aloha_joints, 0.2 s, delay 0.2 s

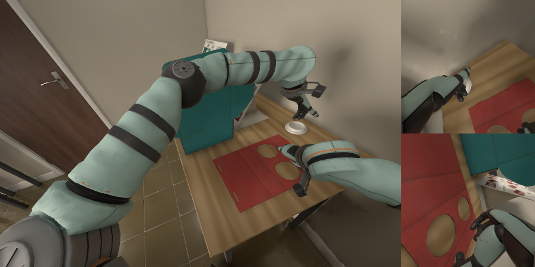R joints 88 41 -68 108 65 -87 53, 574 -11 841, 37 -28 -89, 60 80 0, 30, tips 13 10 92, 13 69 92, 5 37 62. L joints 123 33 -105 55 139 -70 39, 671 27 925, -28 2 -96, -88 39 27, 0, tips 55 -80 67, 19 -62 85, 4 -64 90. Torso joints 137. Base. Head 34 29. Camera 214 51 1250, 57 49 -66, 54 -83 -15
[2.143, 0.582, -1.827, 0.958, 2.421, -1.215, 0.688, 0.00, 0.055, -0.080, 0.067, 0.019, -0.062, 0.085, 0.004, -0.064, 0.090, 1.538, 0.713, -1.189, 1.885, 1.132, -1.518, 0.928, 0.38, 0.013, 0.010, 0.092, 0.013, 0.069, 0.092, 0.005, 0.037, 0.062, 0.137, 0.000, 0.000, 0.000, 0.597, 0.500]

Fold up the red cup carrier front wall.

[1.968, 0.362, -1.826, 0.616, 2.410, -1.149, 0.523, 0.00, 0.055, -0.080, 0.067, 0.019, -0.062, 0.085, 0.004, -0.063, 0.090, 1.555, 0.537, -1.218, 1.651, 1.063, -1.444, 0.869, 0.34, 0.013, 0.011, 0.091, 0.013, 0.067, 0.092, 0.005, 0.036, 0.062, 0.138, 0.000, 0.000, 0.000, 0.597, 0.500]
